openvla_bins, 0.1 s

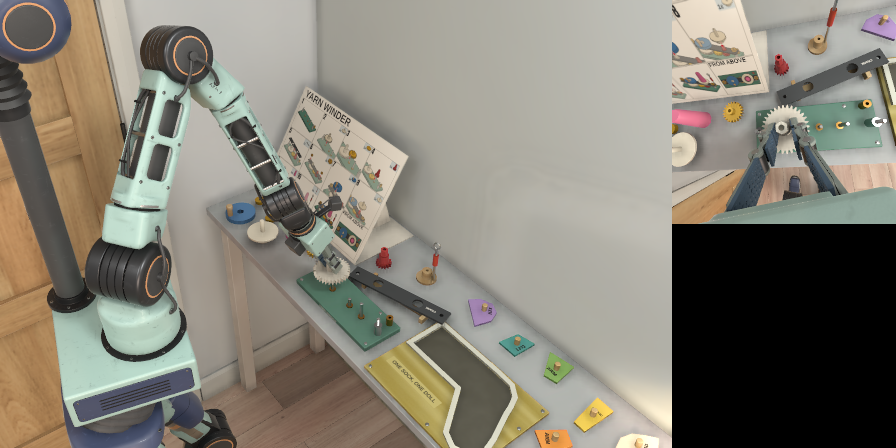R -14 86 1589, 31 48 82, 71 45 -53, 22. Base. Camera 1176, 0 -77 -63

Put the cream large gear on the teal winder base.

129 130 130 128 126 127 22 128 128 128
